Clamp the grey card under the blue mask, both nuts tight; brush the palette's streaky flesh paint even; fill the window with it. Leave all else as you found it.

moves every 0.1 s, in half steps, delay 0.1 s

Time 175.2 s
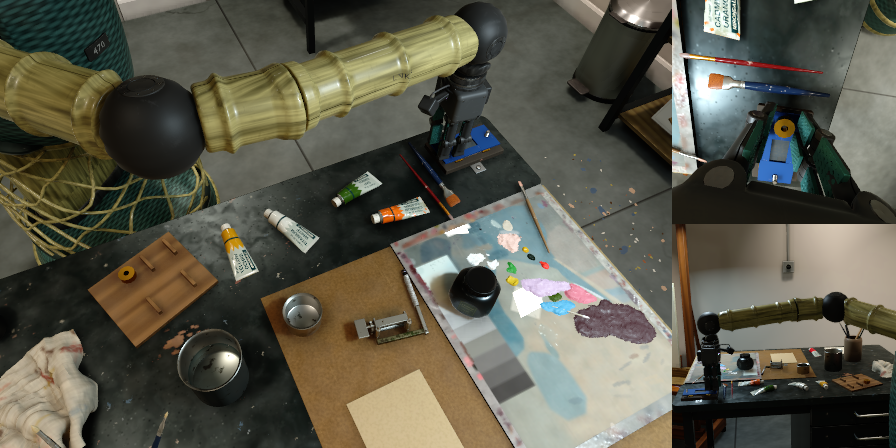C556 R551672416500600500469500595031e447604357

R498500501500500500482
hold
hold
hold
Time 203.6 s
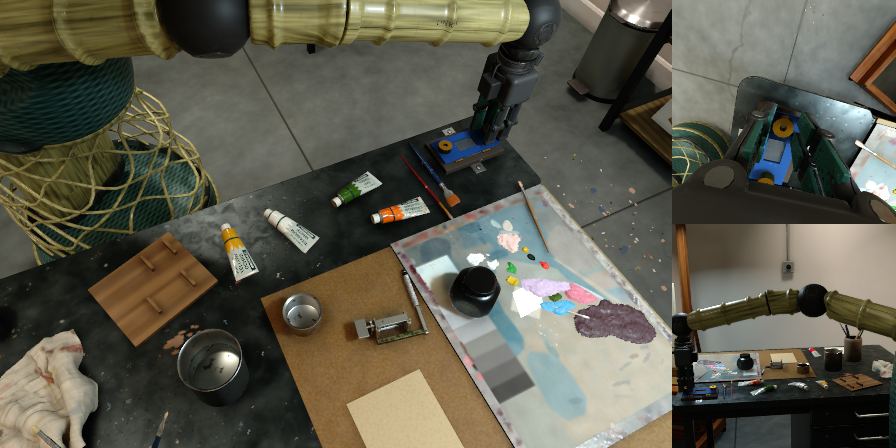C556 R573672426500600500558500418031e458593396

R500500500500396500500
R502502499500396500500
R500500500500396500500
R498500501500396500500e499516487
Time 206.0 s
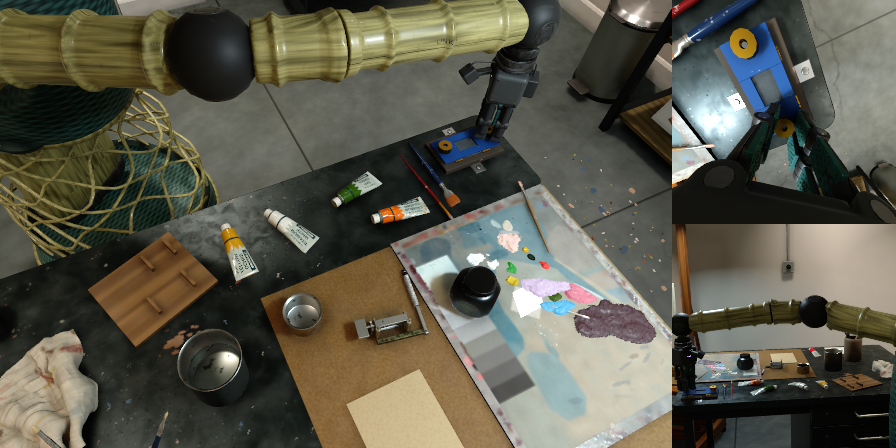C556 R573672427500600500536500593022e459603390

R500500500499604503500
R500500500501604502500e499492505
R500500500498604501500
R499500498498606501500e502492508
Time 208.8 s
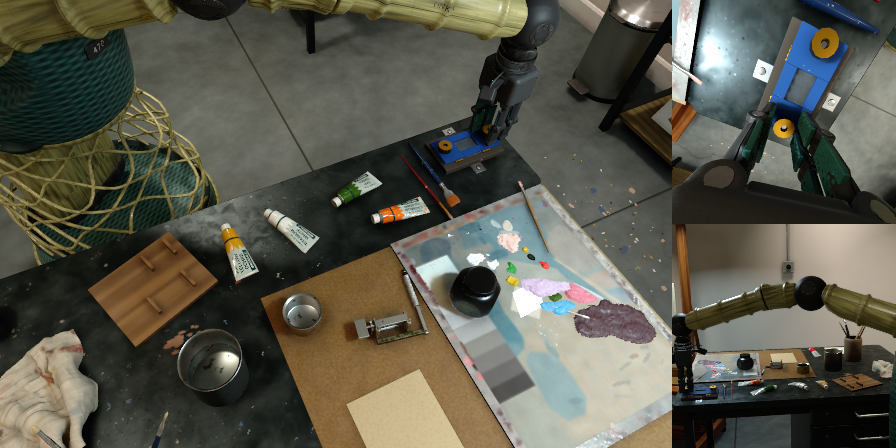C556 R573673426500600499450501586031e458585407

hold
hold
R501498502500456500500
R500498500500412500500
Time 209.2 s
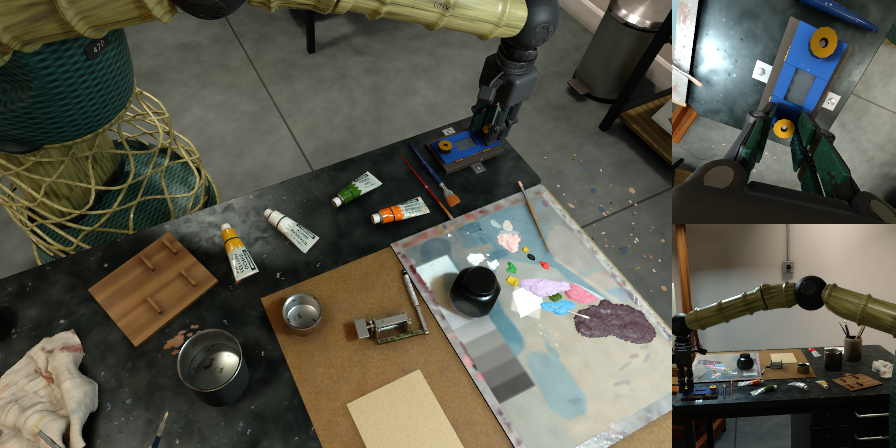C556 R573672427500600500438500579031e458586407

R500500500500396500500e499514479
R500500500500396500500
R499500498500394500500
R500500500501396497500e501508478
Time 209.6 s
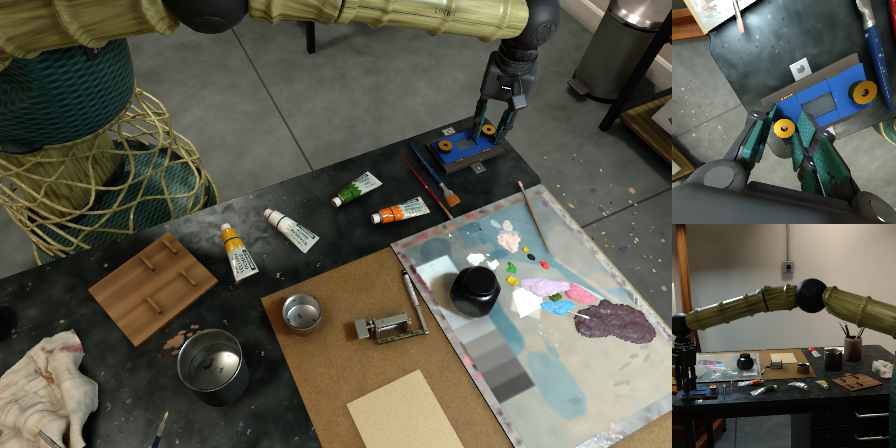C556 R573672426500600500401500511031e458588403

R500500500501396497500
R499500498500396500500
R499500503500394500500e502518485
R499500503500394500500
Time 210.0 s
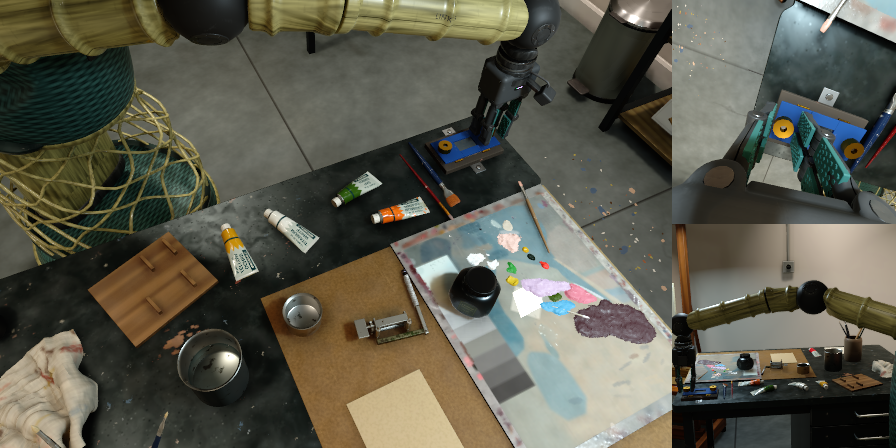C556 R573672427500600500423500437031e458591399

R499500498500398500500
R501498497499396498500
R500500500499396498500e501512486
R500500500500394500500
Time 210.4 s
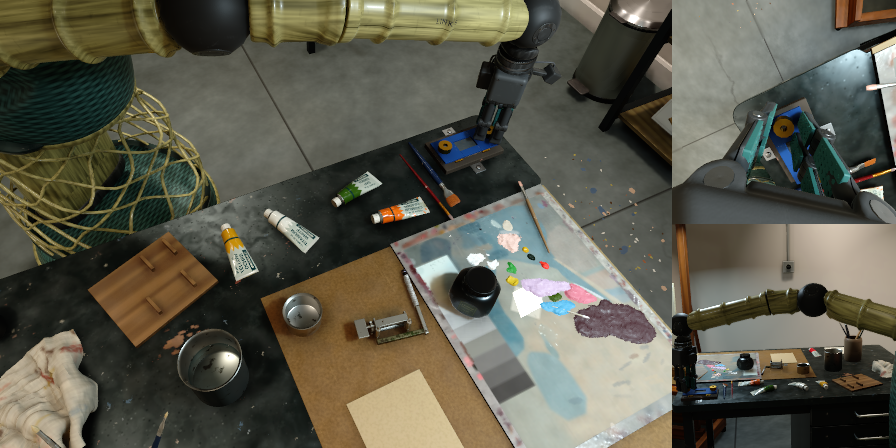C556 R573672426500600500490500400031e458593396

R500500500500396500500
R501498502500396500500e498516489
R498500501500396500500
R499502498500396500500
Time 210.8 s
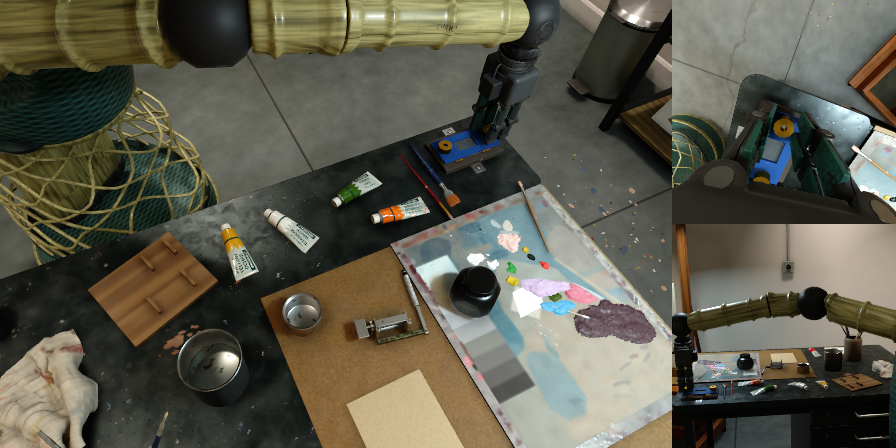C556 R573672426500600500564500423031e459597394

R500500500500394500500
R501498502501396497500e500512488
R500500500501396497500
R499500498500394500500
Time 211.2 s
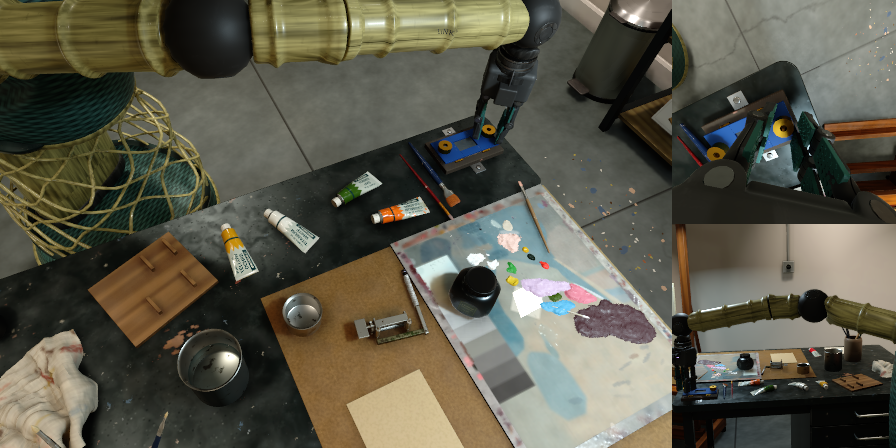C556 R573672426500600500600500492031e459599392

R498500501500396500500e501512495
R499500503500396500500
R500500500500396500500
R500498500499396498500e502512492
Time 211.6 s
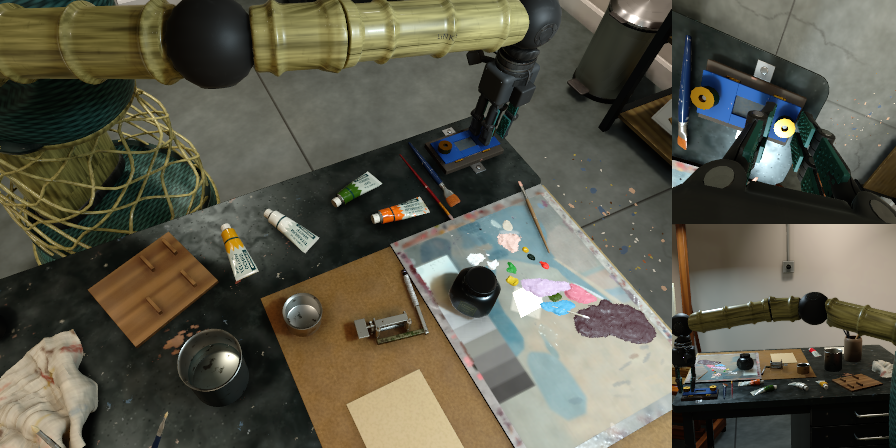C556 R573672426499600500576500565031e459601392

R500500500499394498500e501522486
R499500498502396499500
R500500500502396499500e502524487
R501498502500422500500e500528493
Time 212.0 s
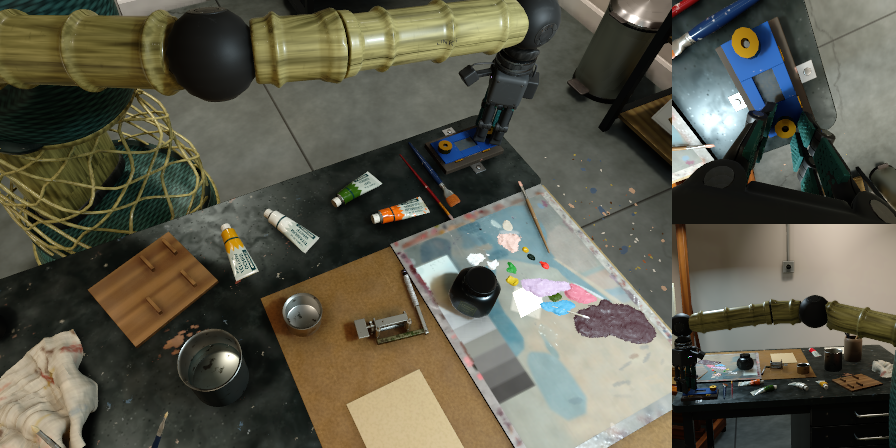C556 R573672426500600500506500600031e459605389

R500502500500466500500
hold
R498498501500500500482
hold
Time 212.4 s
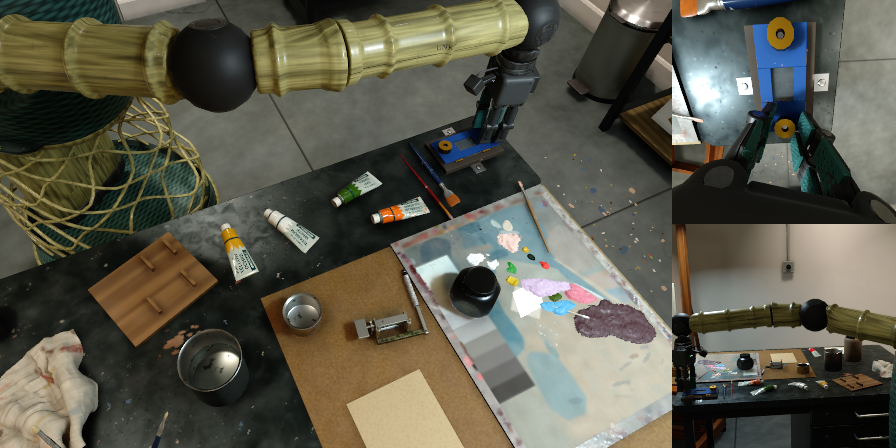C556 R573672426500600500491500600025e459607388

R500500500
hold
hold
R500500500500528500500e499482505
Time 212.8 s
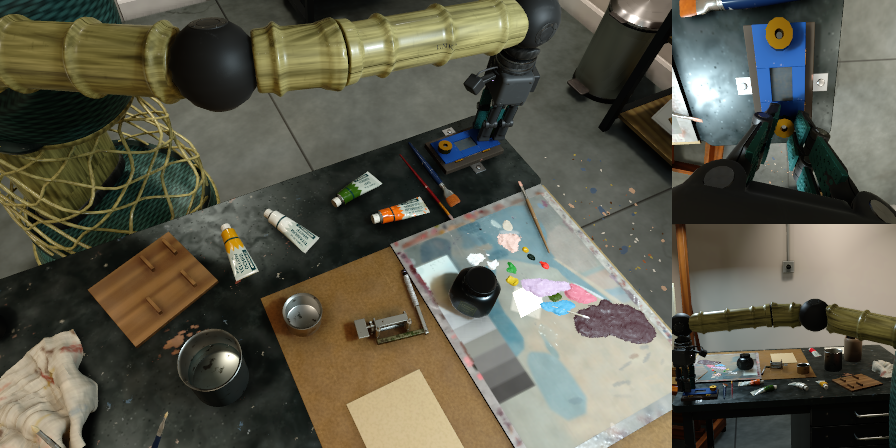C556 R573672427500600500491500600022e459607389

R500500500500570500500e501468513
R500500500498598501500
R500500500498604501500
R500500500498604501500e500490507
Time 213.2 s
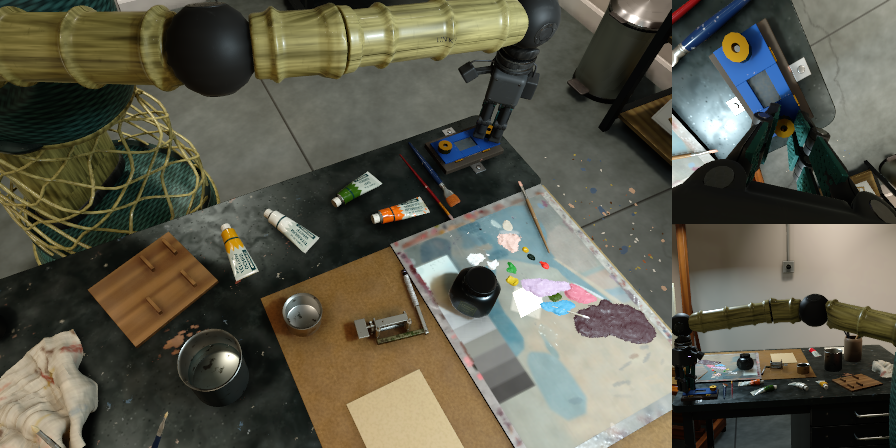C556 R573672427500600500552500585022e459601391

R499500498499606503500
R499500498499606503500
R500500500498606501500e501492509
R500500500499604503500
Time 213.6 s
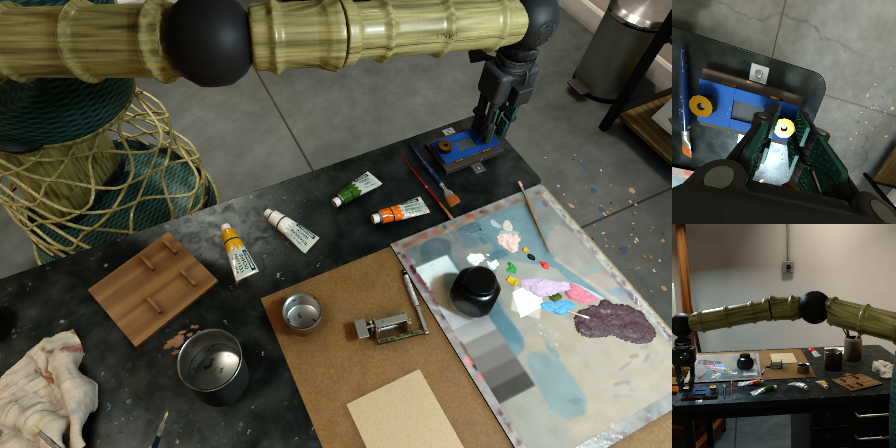C556 R573672427500600500595500532022e459600391

R500500500499604503500
R500500500499604503500e499494510
R500500500499606503500
R500500500501606502500
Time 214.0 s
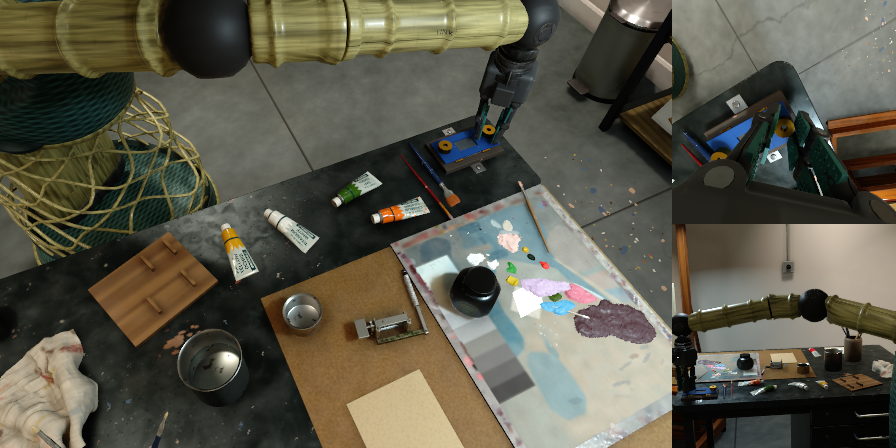C556 R573672426500600500584500446022e459597393

R500500500501606502500
R500500500501604502500e501492509
R500500500501604502500
R500500500501604502500
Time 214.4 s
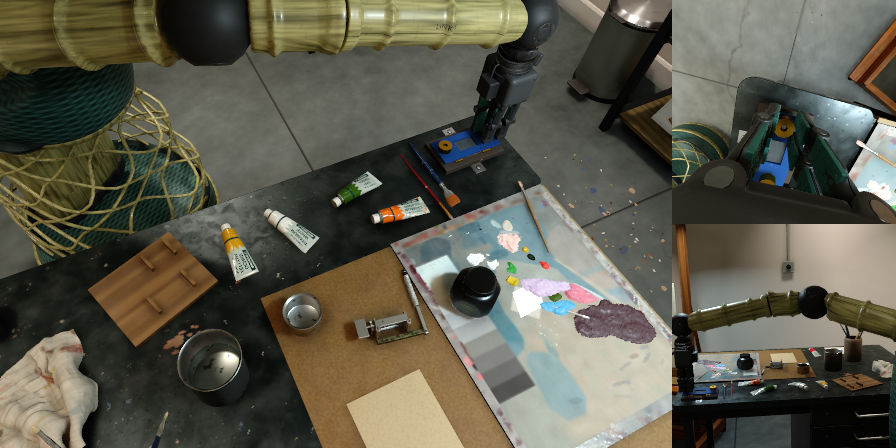C556 R573673426501600500530500405022e459595395

R500500500501606502500e501494509
R500500500501606502500
R500500500501606502500
R500500500501604502500
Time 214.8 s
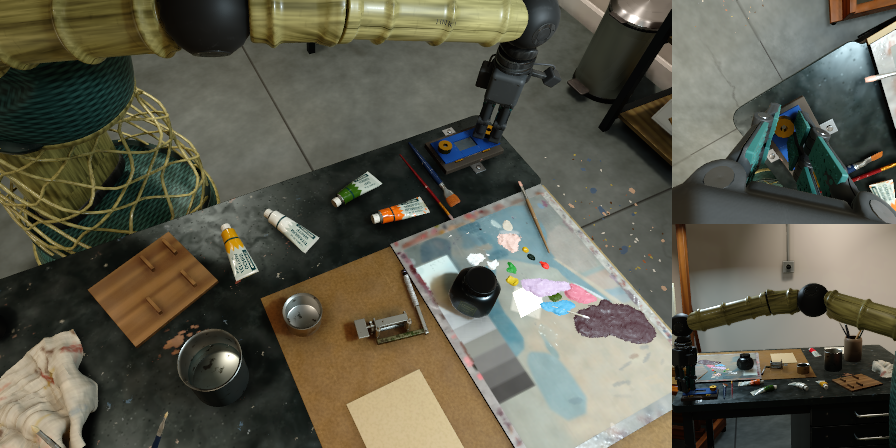C556 R573673426500600500444500417022e458592398

R500500500501604502500e500492512
R500500500500606500500
R500500500500604500500
R500500500501606502500e501494513
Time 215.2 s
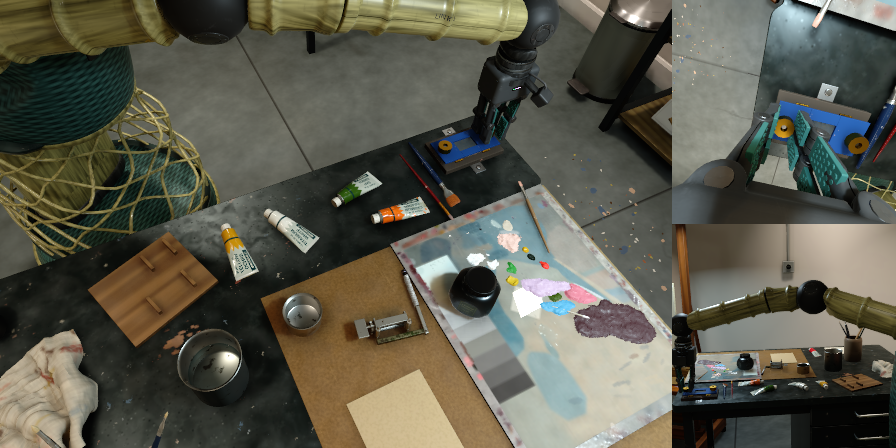C556 R573673426501600500402501482022e458589401

R500500500501604502500
R500500500499604503500
R500500500499604503500
R500500500501604502500e503494517
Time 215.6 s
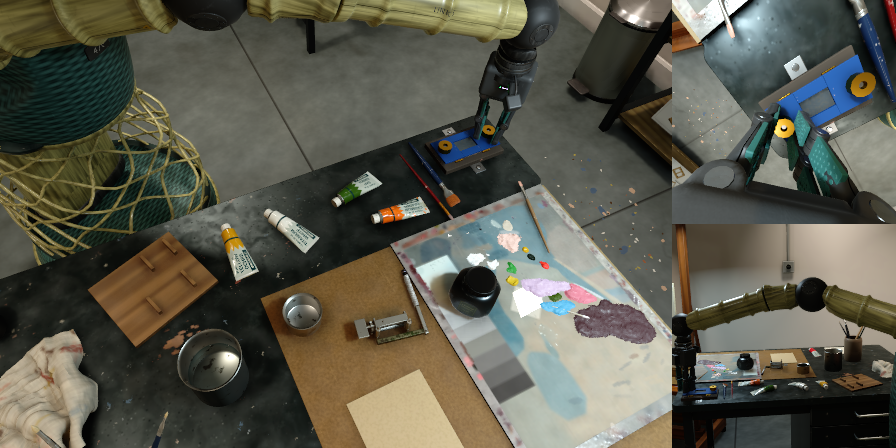C556 R573673426500600500418500557022e458586405

R500500500500590500510
R500500500500552500509
hold
hold
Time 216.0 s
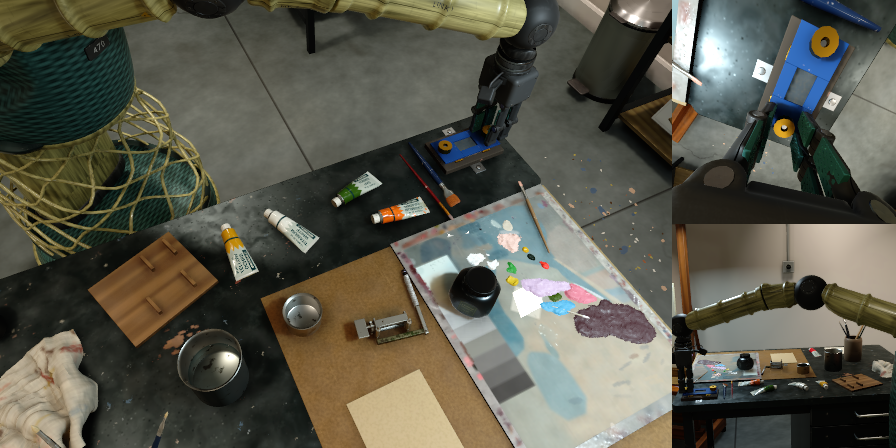C556 R573673426501600500449501586031e458585407

hold
hold
R500500500500456500500
R500500500500412500500e503514482
R500500500500396500500
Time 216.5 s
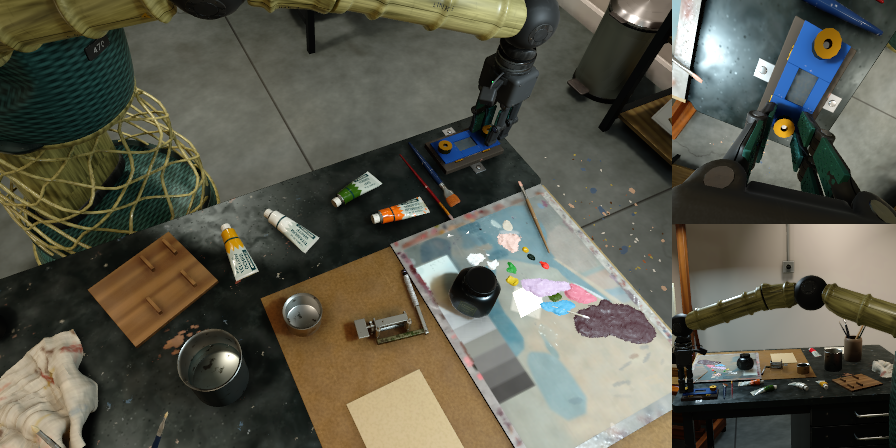C556 R573673426500600500439500579031e458585407

R500500500500394500500
R500498500500396500500e500514481
R500500500500396500500
R499500498500396500500
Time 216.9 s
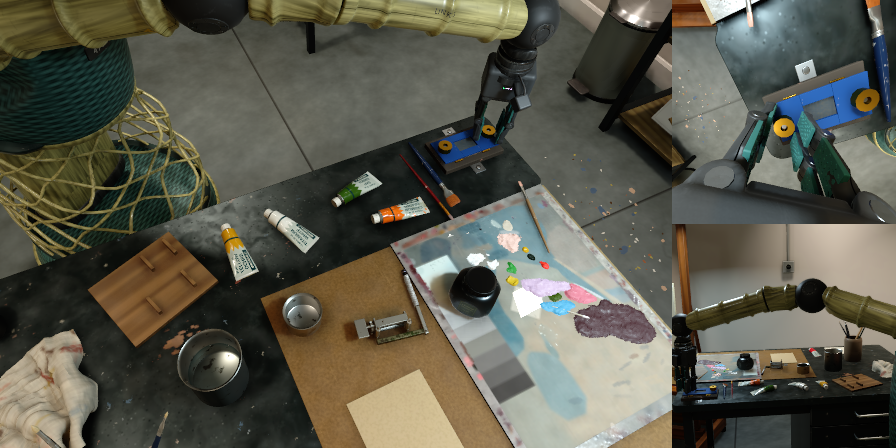C556 R573673427500600500400500501031e458589402

R500500500499396498500e500512481
R500500500501396497500
R500500500500396500500
R500498500500396500500
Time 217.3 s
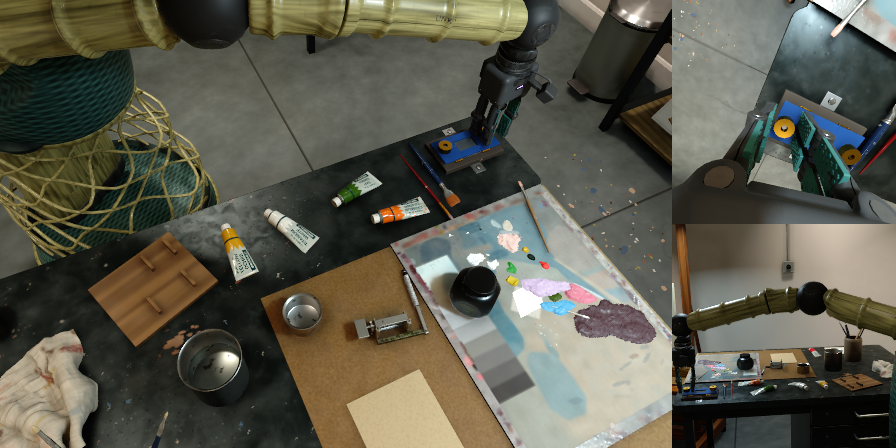C556 R573673426500600500429500430031e458592398

R498498501500396500500e502514487
R499500498500396500500
R500502500500396500500
R499500503500396500500e500516488
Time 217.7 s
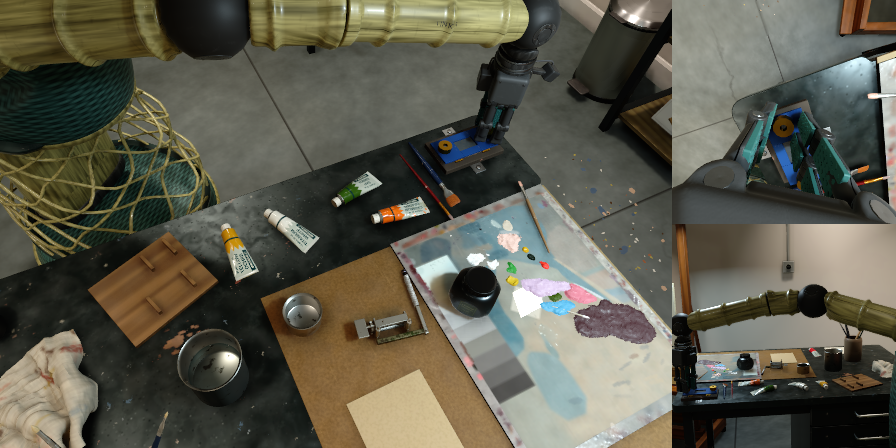C556 R573673426500600500490500400031e459594396

R501498502502396499500
R501500497502410499500
R500500500499450498500
R498500501499484498500
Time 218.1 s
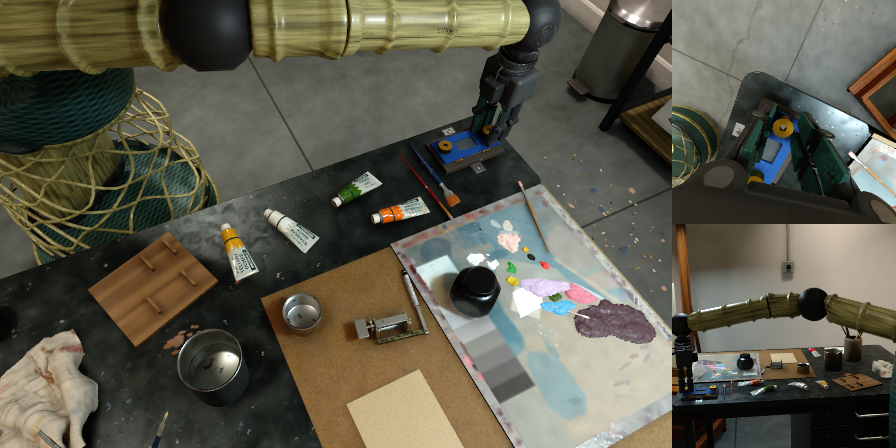C556 R573673426500600501564501423031e459596394

R498500501500498500500
R500500500500500500482
hold
R500498500
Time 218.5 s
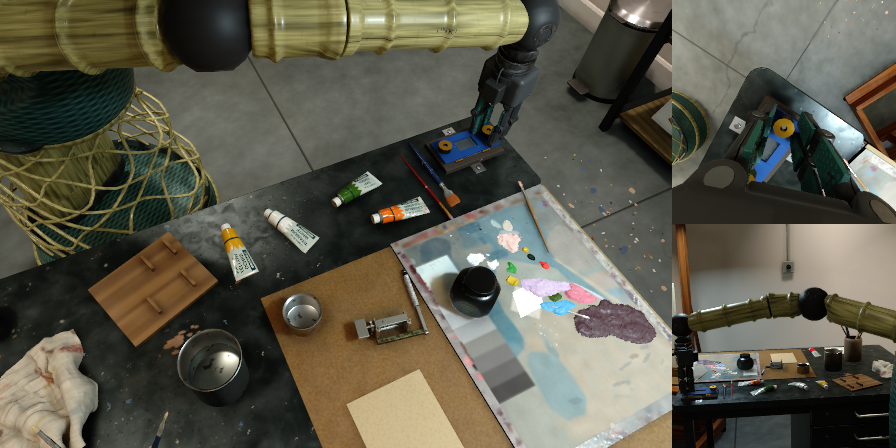C556 R573673426500600500567500425026e459596394

hold
hold
hold
R500498500500514500500
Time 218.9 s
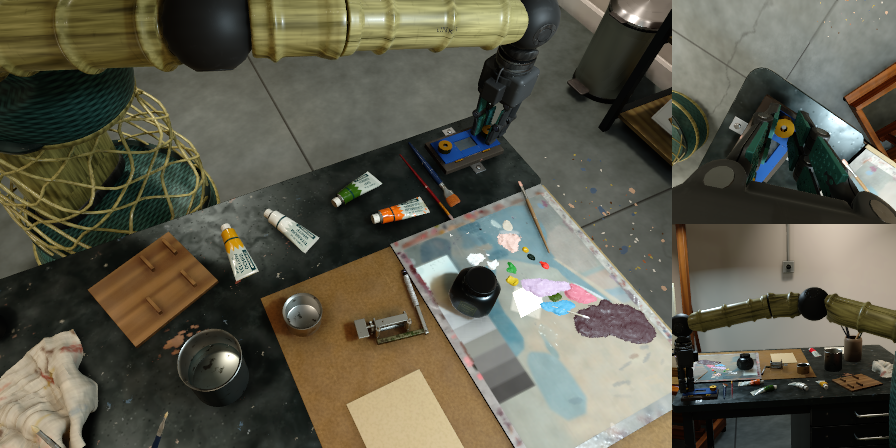C556 R573673426500600500566500425022e459596394

R500498500500554500500
R500498500501590502500e500494507
R500498500501604502500
R500498500501604502500
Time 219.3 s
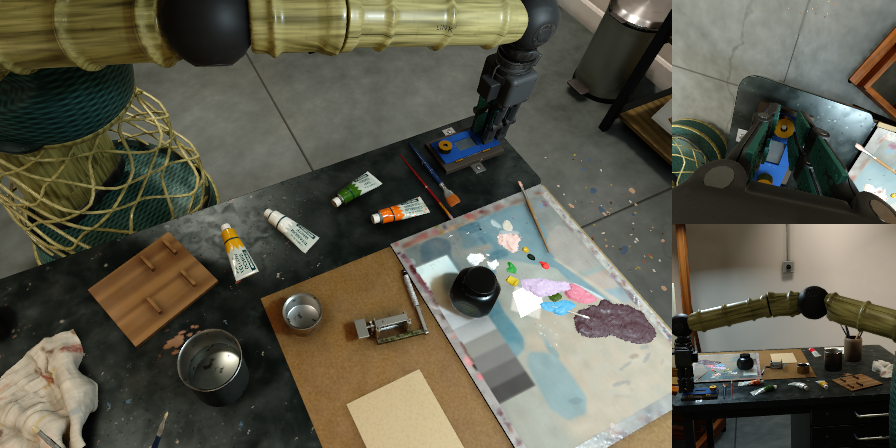C556 R573673426500600500525500403022e459594396

R500498500501606502500e501492509
R500498500500606500500
R500498500500606500500
R500498500501604502500e500492512
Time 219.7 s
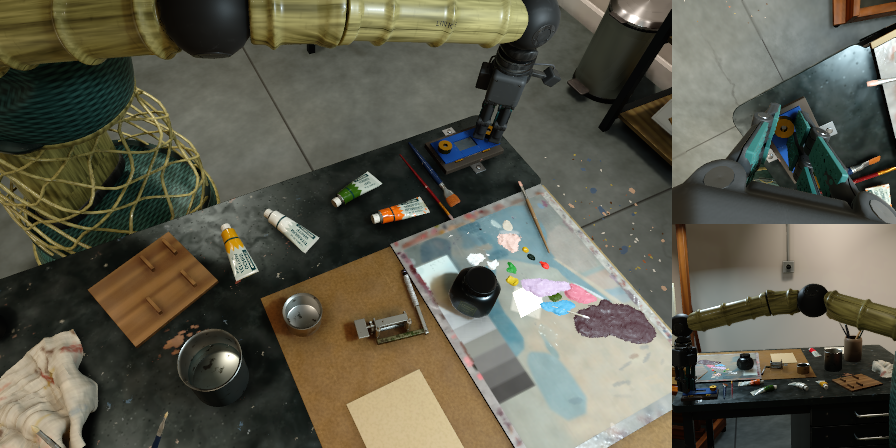C556 R573673426500600500448500415022e458591398

R500498500501604502500
R500498500501606502500
R500498500498606501500e500490516
R500498500498594501500
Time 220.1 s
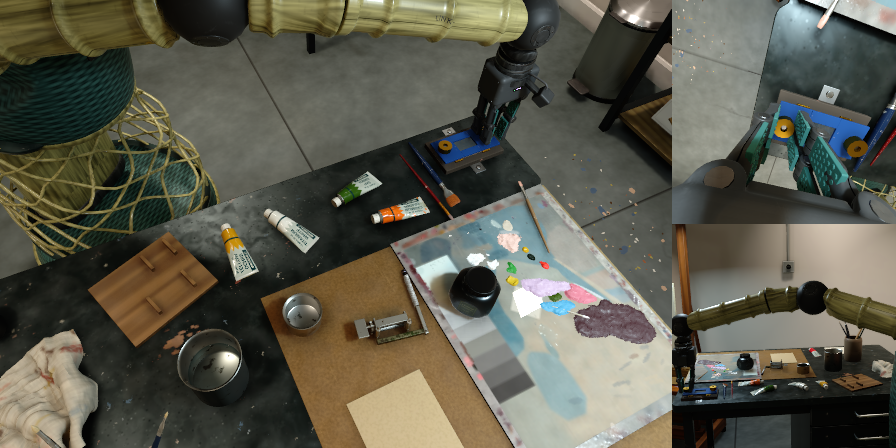C556 R573673426500600501403500477022e458589401

R500498500500554500500
hold
R500498500500506500500
hold
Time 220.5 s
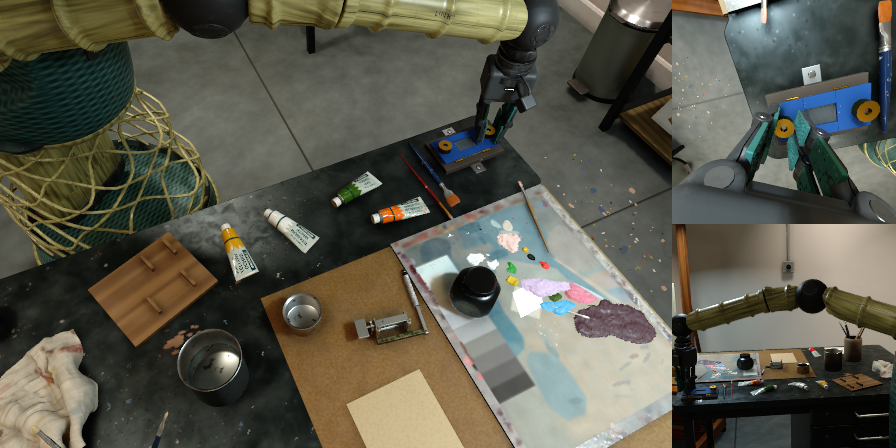C556 R573673426500600500400500509022e458589402

hold
R500500500500542500500
R500500500500574500500
R500500500500556500500
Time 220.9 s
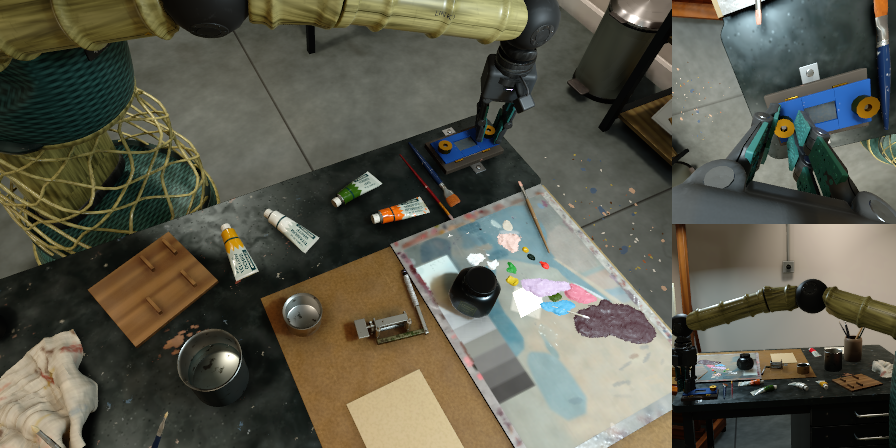C556 R573673426500600500404500528022e458588404

R500500500500524500500
hold
hold
R500500500500546500500e500498504
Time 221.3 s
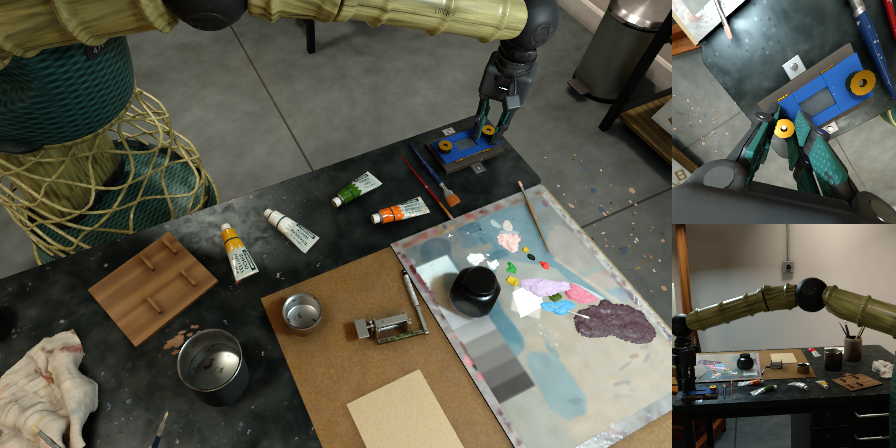C556 R573673426500600500409500542022e458587404

R500500500500580500500
R500500500500560500500
hold
hold
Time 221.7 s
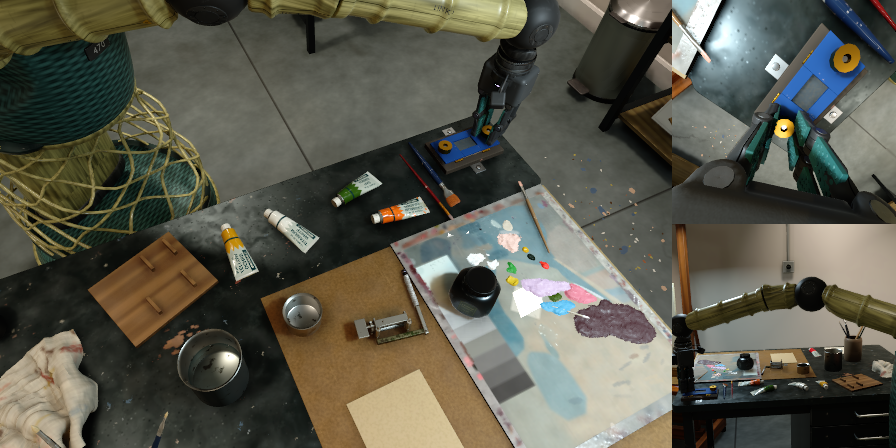C556 R573673426500600499429500570022e458586406

hold
R500500500500508500510
R500500500500504500509
hold
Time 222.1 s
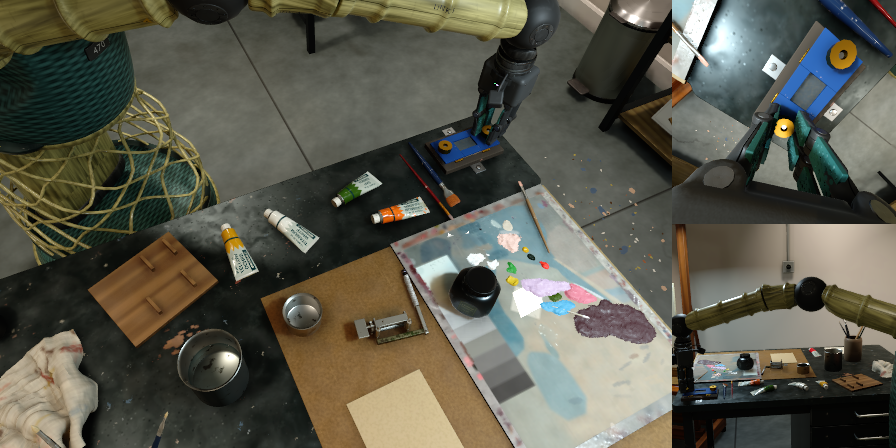C556 R573673426500600499431500573032e458586406

hold
R500498500500480500500
R500498500500440500500
R500500500502412499500e501510478
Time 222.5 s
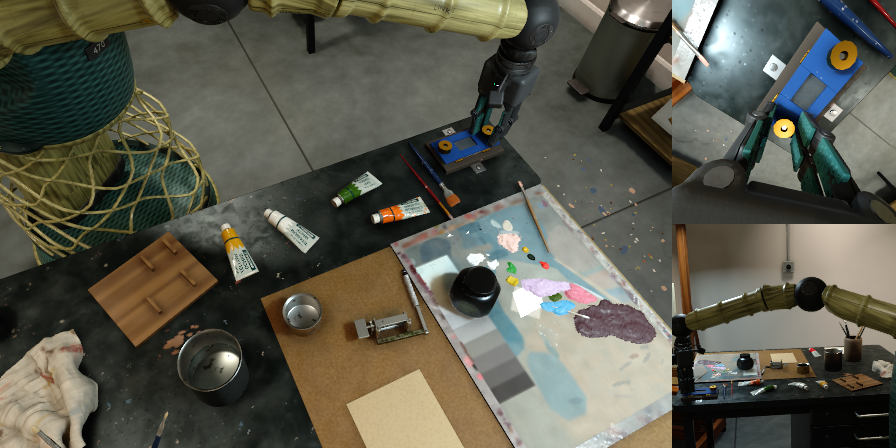C556 R573673426500600500424500564031e458587406

R500500500502402499500
R499500498500404500500
R499500503500404500500e499512487
R501498502500404500500
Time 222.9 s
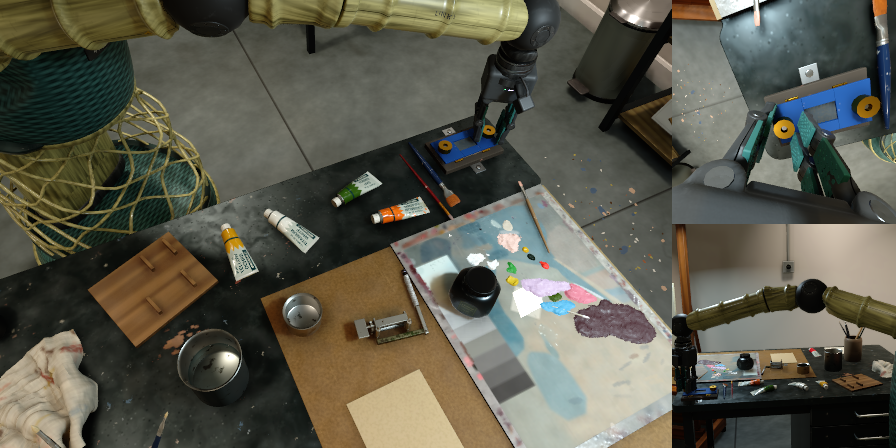C556 R573673426500600500400500497031e458589402

R499500498499404498500e501514478
R498500501499404498500
R500500500500404500500
R500498500500402500500
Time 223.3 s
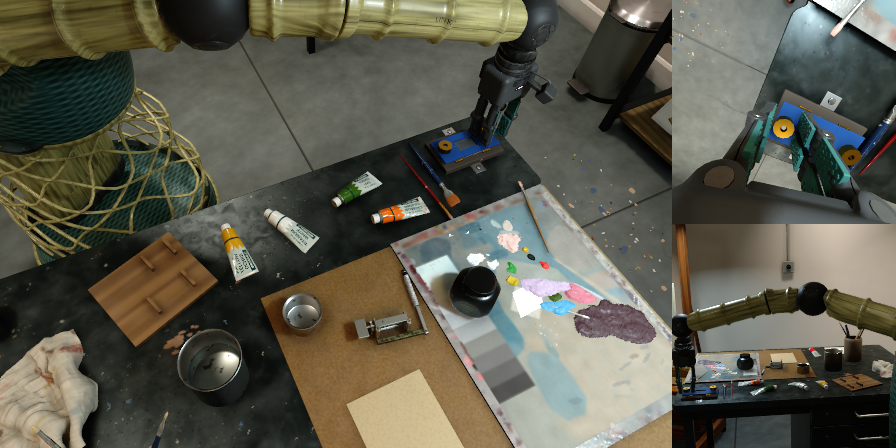C556 R573673426500600500428500431031e458592398

R500500500500404500500
R500488500500426500500
R497466499500462500500e497490490
R485458495500482500500
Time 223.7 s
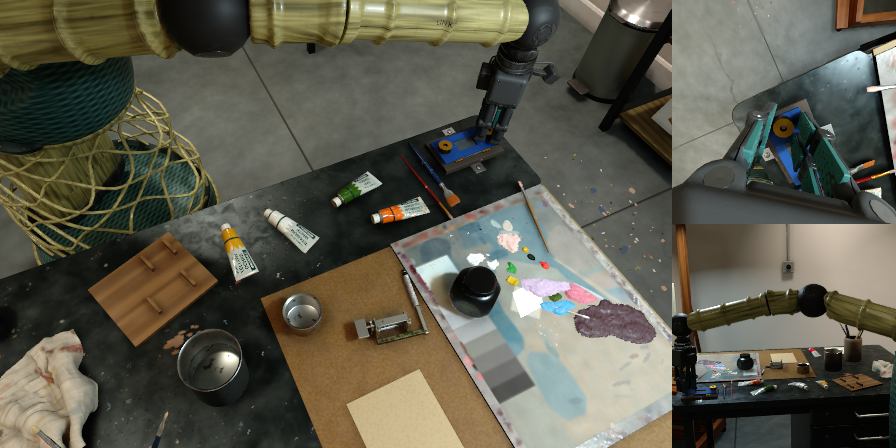C556 R573671426500600500480500402031e458592397

R466472486500478500500
R453488479500470500503
R446494476500466500500
R445496475500464500500
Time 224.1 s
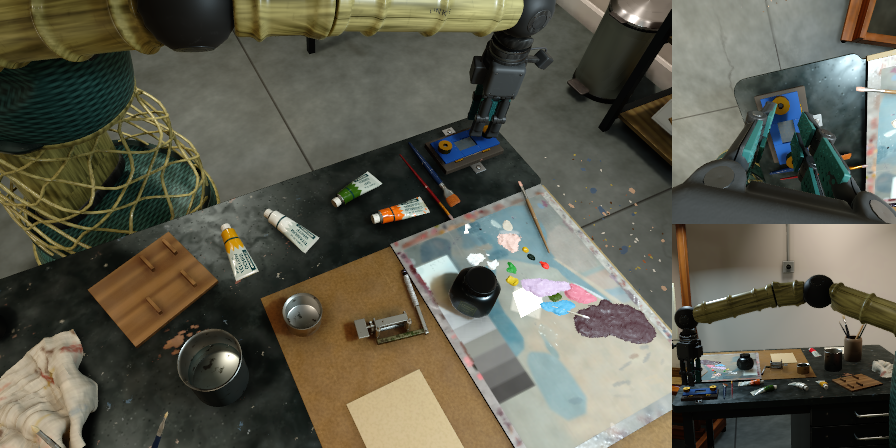C556 R566666423500600500499500400034e452582385

R445498475501464502500
R449502477501466502500e471482440
R454506478501470502500
R467514485501478502500
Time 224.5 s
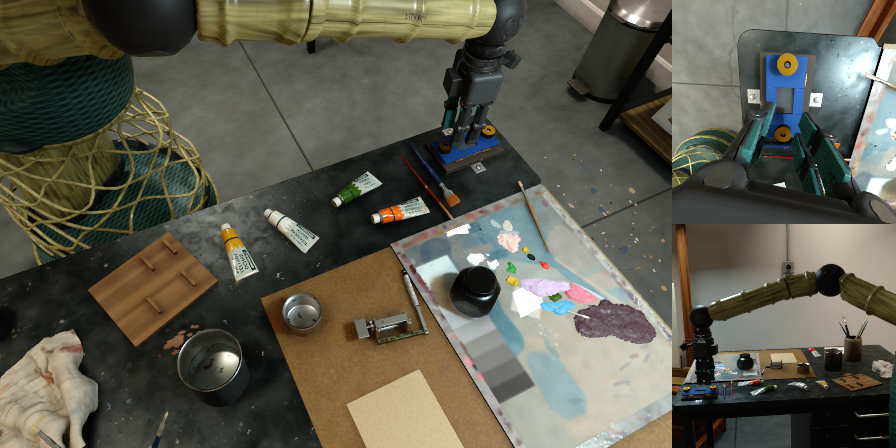C556 R554666418500600500525500403034e446576372

R487524494
R498530501
R501526502
R500514500
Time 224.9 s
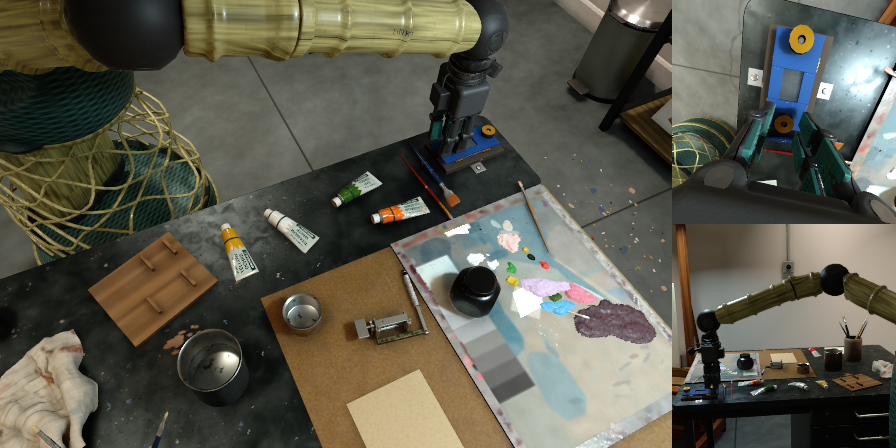C556 R551671416500600500532500405034e446578371

hold
hold
hold
R498500501500500500479
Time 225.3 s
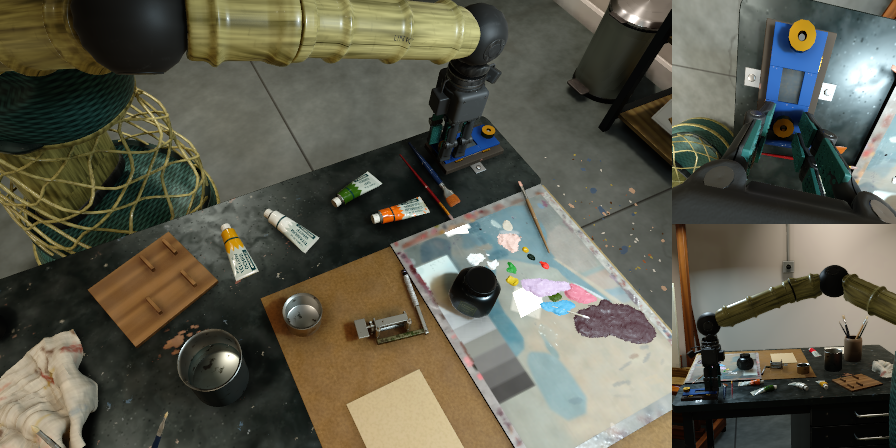C556 R551673416500600500532500405034e446578371

hold
hold
hold
R500498500500522500500
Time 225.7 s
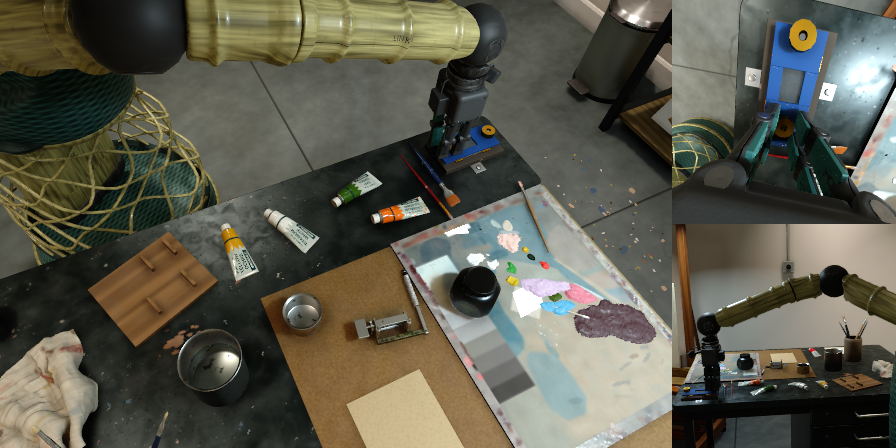C556 R551673416500600500532500405022e446578371

R500498500500560500500e499486510
R500500500500586500500
R500500500500596500500e500476523
R500500500500598500500
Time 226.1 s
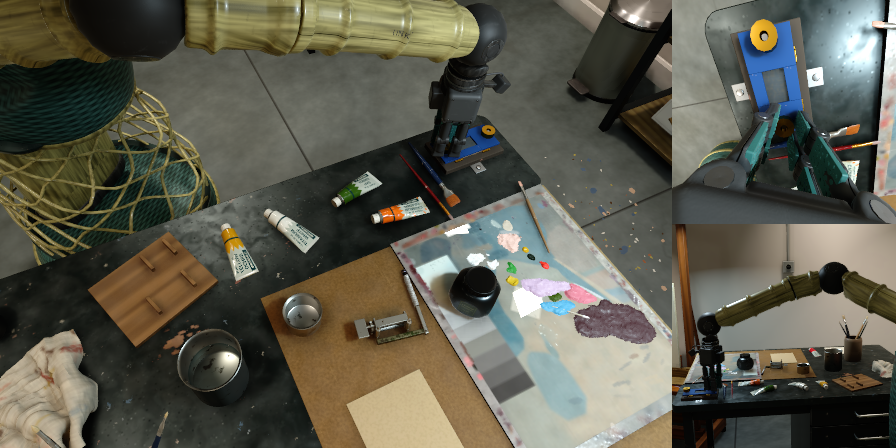C556 R551673416500600500476500403022e446574374

R500500500500598500500e500476528
R501500502500596500500
R501500502501598502500
R501500502501596502500e501476532
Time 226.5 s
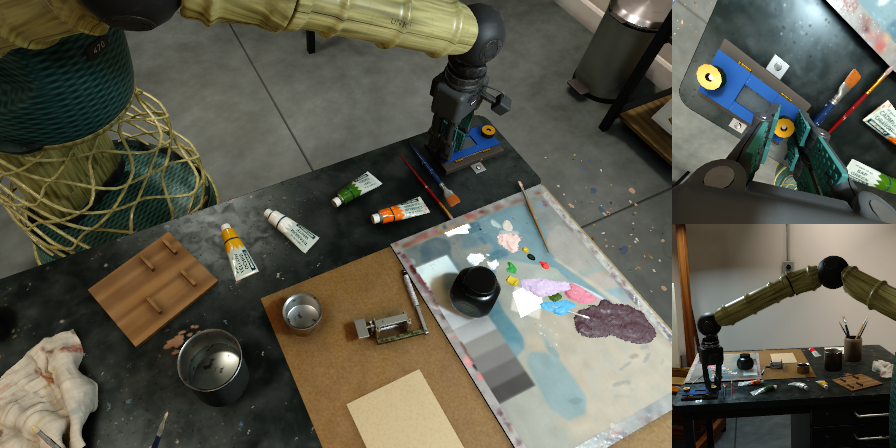C556 R551673416500600500418500443022e445568381

R501500502498598501500
R500500500498598501500e501478537
R501500502500598500500
R501500502500598500500
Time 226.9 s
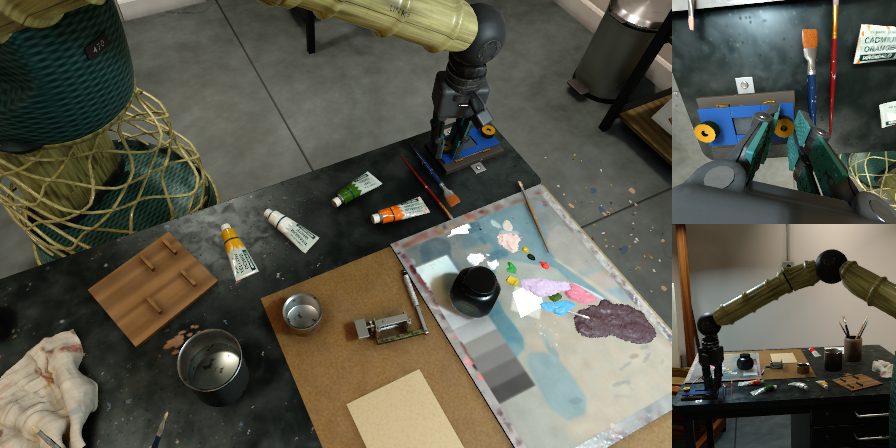C556 R551673416500600500401500511022e445564388

R501500502500602500500e501480544
R501500502500580500500
R501500502500542500500
hold
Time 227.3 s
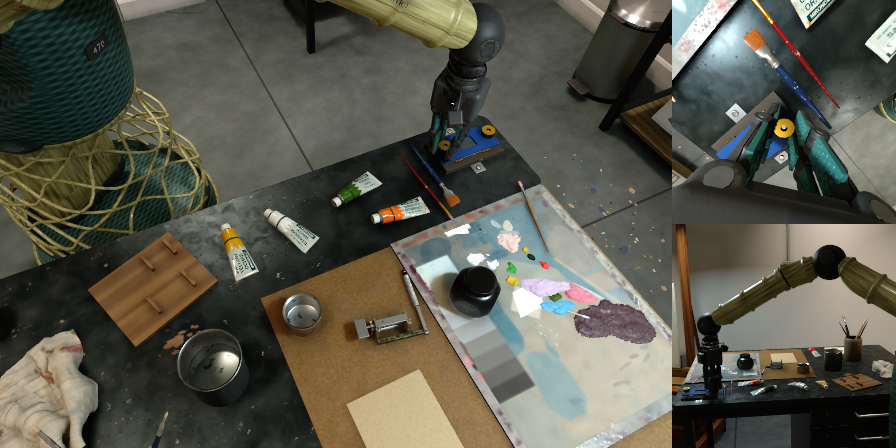C556 R551673416500600500417500556022e445561394

hold
R500500500500544500500
R500500500500576500500
R501500502500556500500e500492523
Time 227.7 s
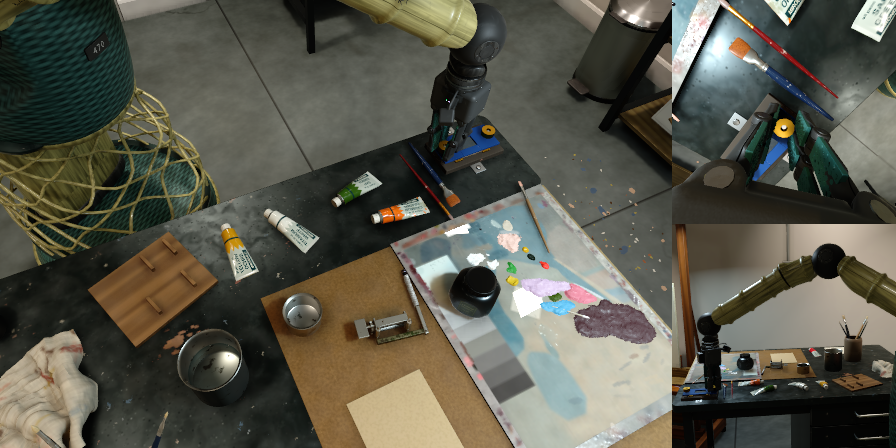C556 R551673416500600500439500579022e446559400

R501500502500522500500
hold
hold
R501500502500502500510
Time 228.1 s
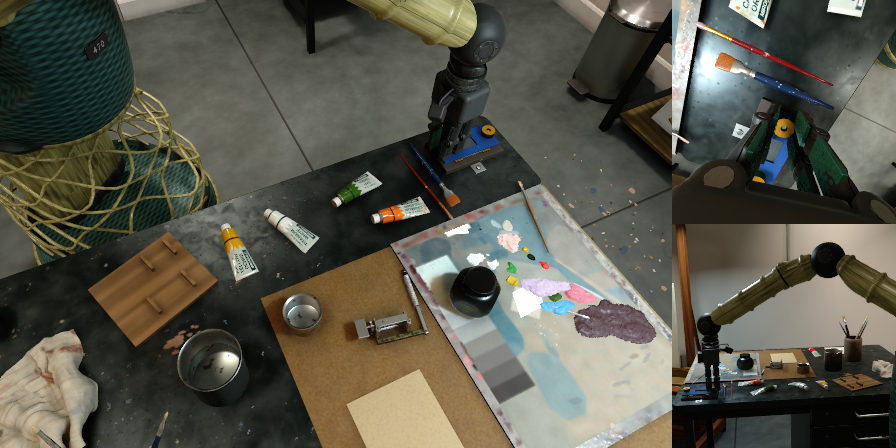C556 R551673416500600500446500584022e446559400

R501500502500502500509
hold
hold
R499498498500494500500
